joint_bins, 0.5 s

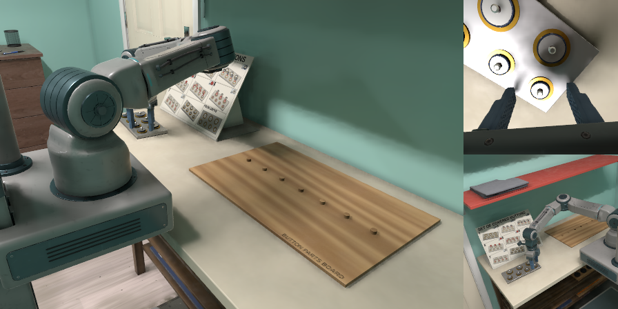R joints -13 81 78 99 -83 77 73, 334 458 34, 1 0 -100, 61 -79 0, 64. Torso joints 511. Base. Camera -82 -683 484, 52 74 -43, 83 -56 2

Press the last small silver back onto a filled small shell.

129 119 134 128 138 133 126 148 128 128 128 128
